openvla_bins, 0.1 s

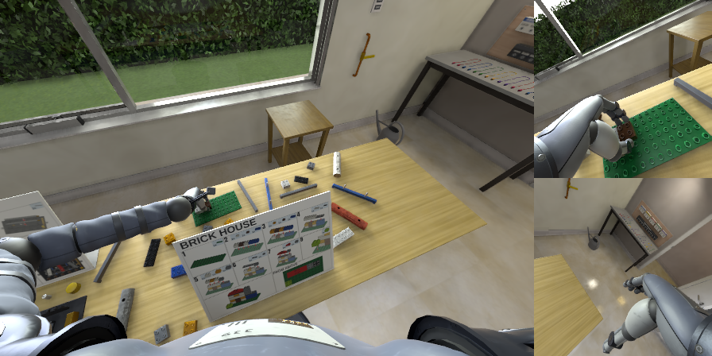R 698 -144 383, 0 62 78, 72 -54 43, 96, tips 15 -12 123, 21 106 124, 4 106 125, -13 107 122, -28 104 102. L -249 107 767, 22 50 84, 45 71 -54, 30, tips 13 -23 124, 23 -68 125, 5 -68 125, -10 -43 56, -22 -42 51. Base. Head 0 52. Camera 697, 0 -62 -78

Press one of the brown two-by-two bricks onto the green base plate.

128 128 128 128 128 128 255 128 128 128 128 128 128 128 128 128 128 128 128 128 128 128 128 126 126 129 128 128 104 128 132 128 128 124 128 128 124 128 128 129 130 128 129 130 128 128 128 128 128
